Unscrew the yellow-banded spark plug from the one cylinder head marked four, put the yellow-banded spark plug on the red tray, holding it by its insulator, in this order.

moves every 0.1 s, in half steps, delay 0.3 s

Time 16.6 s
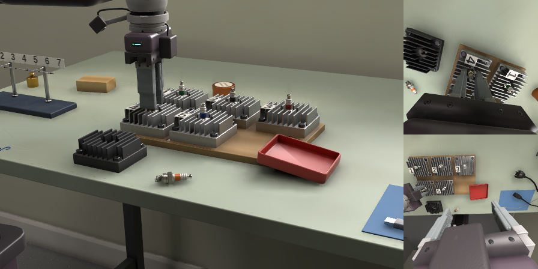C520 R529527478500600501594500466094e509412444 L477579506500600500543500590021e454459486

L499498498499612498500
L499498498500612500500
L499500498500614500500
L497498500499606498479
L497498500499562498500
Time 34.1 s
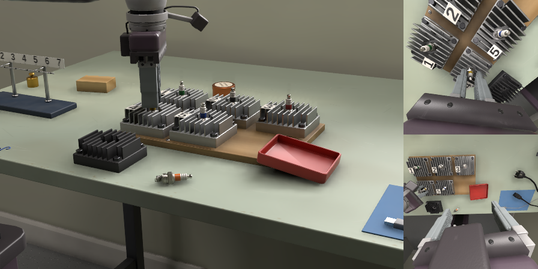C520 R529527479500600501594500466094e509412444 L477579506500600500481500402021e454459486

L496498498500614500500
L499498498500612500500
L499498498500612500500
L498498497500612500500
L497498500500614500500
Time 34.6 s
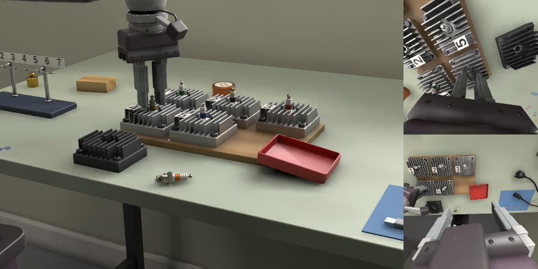C520 R529527478500600501594500466094e509412444 L477579506500600500406500466021e454459486

L497500500500614500500
L497498500498612501500
L499498498498612501500
L499498498500614500500
L499498498499614498500
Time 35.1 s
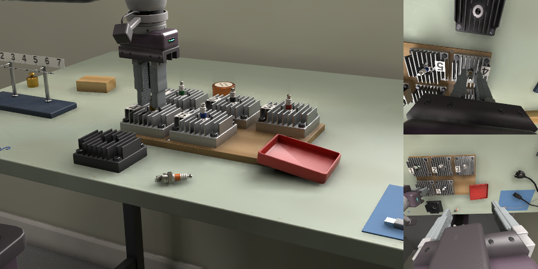C520 R529527478500600501594500466094e509412444 L477579506500600500422500563021e454459486

L497498500499612498500
L497498500500612500500
L497498500502614499500
L499498498500614500500
L498498497500612500500
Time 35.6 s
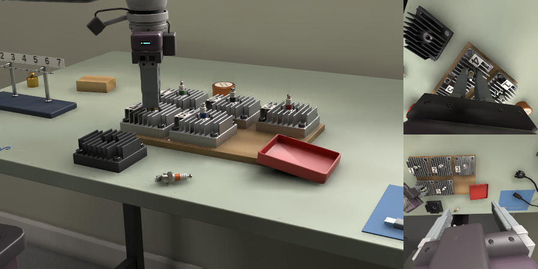C520 R529527478500600501594500466094e509412444 L477579506500600499514501599021e454459486

L499498498500612500500
L497498500499612498500
L497500500499612498500
L497498500500614500500
L499498498502614499500
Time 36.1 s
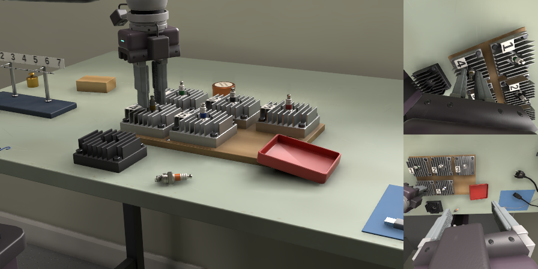C520 R529527478500600501594500466094e509412444 L477579505499600500592500539021e454459486

L499498498499604498479
L498498497500562500500
L497498500500510500500
L497498500500452500500
L497498500500410500500
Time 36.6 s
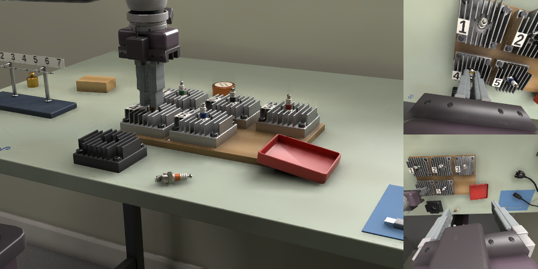C520 R529527478500600501594500466094e509412444 L477579505500600500584500446010e454459486

L497498500502390499500
L497498500502386499500
L496498498500386500500
L496498498500386503500
L496498498500386503500
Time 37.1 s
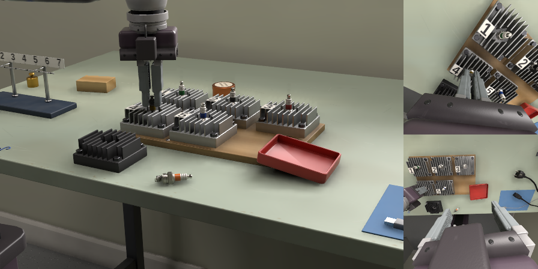C520 R529527478500600501594500466094e509412444 L477579506500600500600500504010e454459486

L496498498500386500500
L496498498500386500500
L496498498500386500500
L498498497500386500500
L498498497500386500500
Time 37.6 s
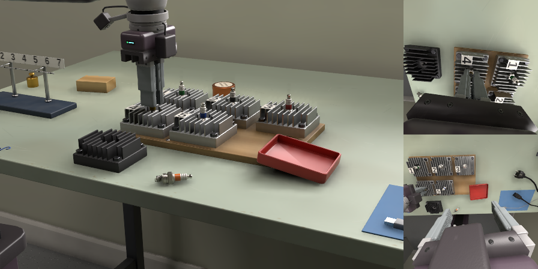C520 R529527478500600501594500466094e509412444 L477579506500600500548500588010e454459486

L498498497500388500500
L499498498500388500500
L499498498500386500500
L497498500500386500500
L497498500500386500500
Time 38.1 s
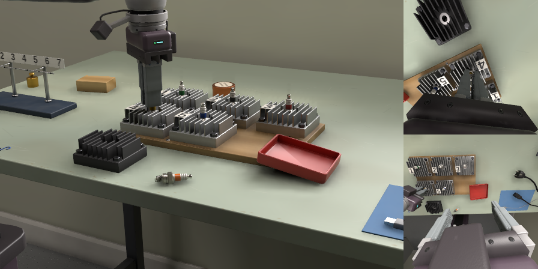C520 R529527478500600501594500466094e509412444 L476579505500600500449500586010e454459486

L498498501500386500500
L497498500500386500500
L497498500502386499500
L497498500502386499500
L496496498500388500500
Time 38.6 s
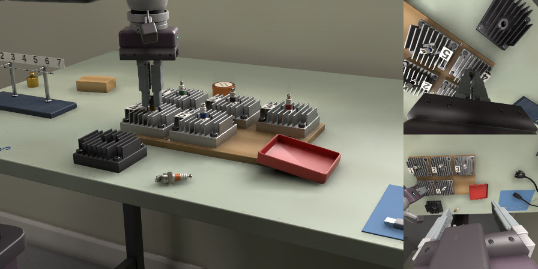C520 R529527478500600501594500466094e509412444 L477579505500600500400500501010e454459486

L496496498500388500500
L496496498501386502500
L496494498501386502500
L496494498500386500500
L496494498500386500500
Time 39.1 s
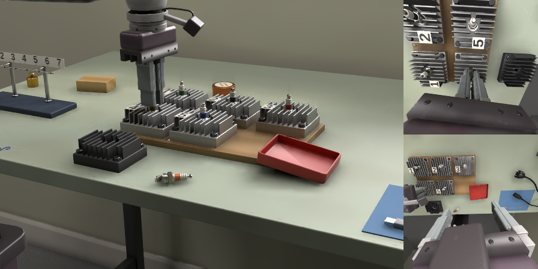C520 R529527479500600501594500466094e509412444 L477579506500600500447500415010e453459486

L498494497500394500500
L499494498500432500500
hold
hold
hold
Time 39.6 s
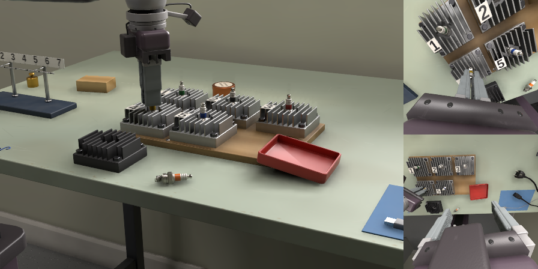C520 R529527479500600501594500466094e509412444 L476579505500600500541500409010e453459486

L499498498500504500512
L499500498502516499500
L499500498502552499500
L497500500500590500500
L497498500500608500500
L497498500499612498500
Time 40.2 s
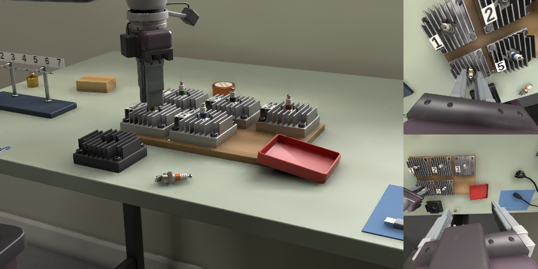C520 R529527478500600501594500466094e509412444 L477579505500600500541500409021e453459486

L499498498499614498500
L499500498500614500500
L498498497500612500500
L496498498500612500500
L497498500500614500500
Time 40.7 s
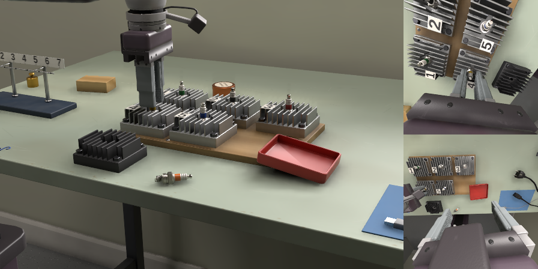C520 R529527478500600501594500466094e509412444 L477579506500600500452500412021e453459486

L497500500500614500500
L499498498500612500500
L499498498500612500500
L499498498498612501500
L496498498498614501500
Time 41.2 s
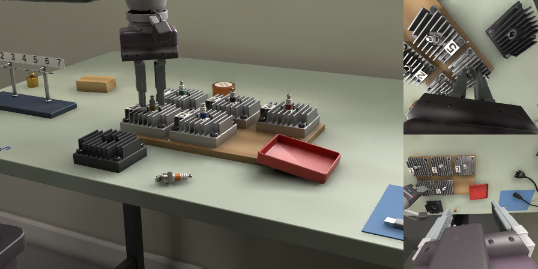C520 R529527478500600501594500466094e509412444 L477579506500600500400500496021e453459486

L497498500499614498500
L497498500499612498500
L499498498500612500500
L499498498500614500500
L499498498500614500500
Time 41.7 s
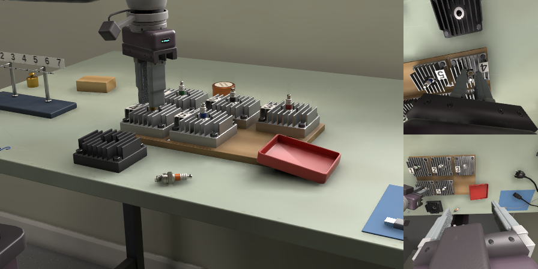C520 R529527478500600501594500466094e509412444 L477579505500600500445500584021e453459486

L497500500500612500500
L496500498500612497500
L496498498499614498500
L499498498500614500500
L499498498500612500500
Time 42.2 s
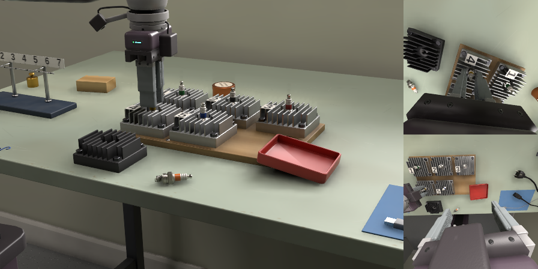C520 R529527478500600501594500466094e509412444 L477579506499600500543500590021e453459486

L499498498500612500500
L497498500500612497500
L497498500500612497500
L497498500500604500479
L499498498500564500500
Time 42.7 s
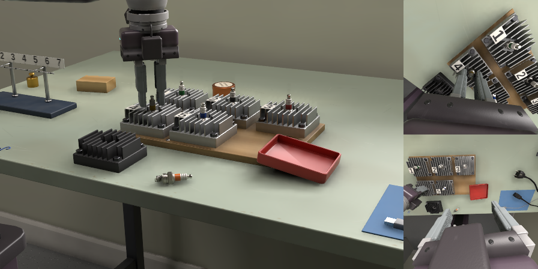C520 R529527478500600501594500466094e509412444 L477579505499600500600501509021e453459486

L499498498500512500500
L497498500500452500500
L497498500500410500500
L497498500500390500500
L497498500500386500500
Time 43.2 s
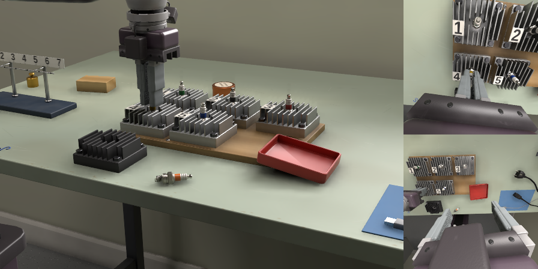C520 R529527478500600501594500466094e509412444 L477579505500600500584500446010e453459486

L496498498501386502500
L496498498501386502500
L496498498501386502500
L496498498500386500500
L496498498500386500500
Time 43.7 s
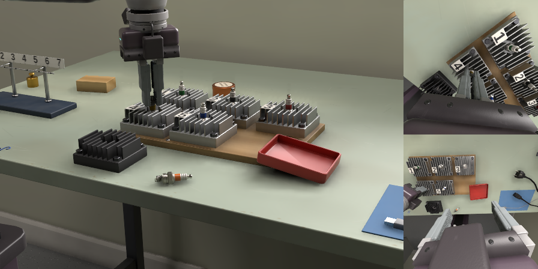C520 R529527479500600501594500466094e509412444 L477579506500600500594500535010e453459486

L496498498500386500500
L496498498498386501500
L498498497500388500500
L499498498500388500500
L499498498500386500500
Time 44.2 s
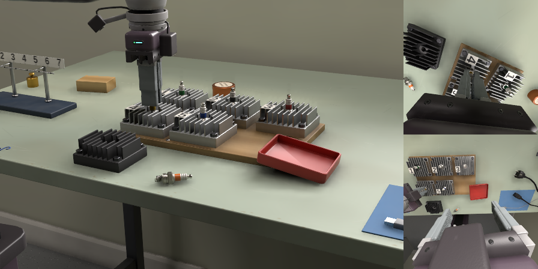C520 R529527479500600501594500466094e509412444 L477579506500600500518500598010e453459486

L499498498500386500500
L499498498500386500500
L498498501500386500500
L497498500500386500500
L497498500502386499500
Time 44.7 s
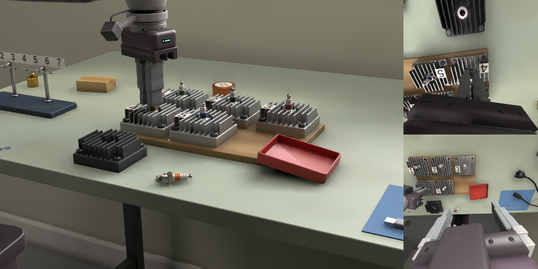C520 R529527478500600501594500466094e509412444 L477579505500600500426500567010e453459486

L497498500502386499500
L496498498500386500500
L496496498500388500500
L496496498501388502500
L496496498501386502500
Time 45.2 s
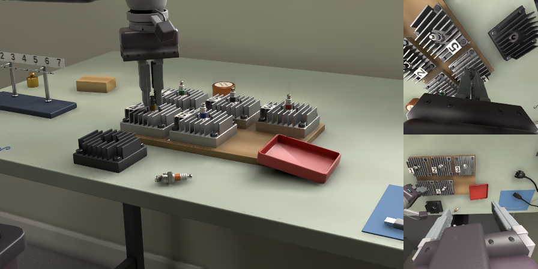C520 R529527478500600501594500466094e509412444 L477579506501600500404500470010e453459486

L496496498500386500500
L496494498500386500500
L496494498500386500500
L498494497500394500500
L499494498500432500500
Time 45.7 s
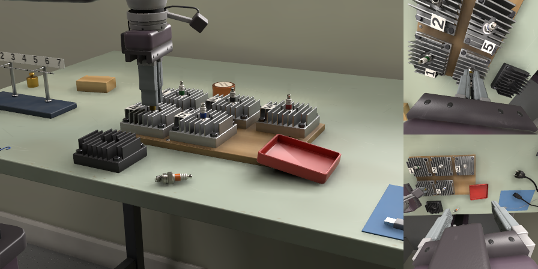C520 R529527479500600501594500466094e509412444 L477578506500600500476500403010e453459486

hold
hold
hold
L499498498500504500512
L499500498500516500500
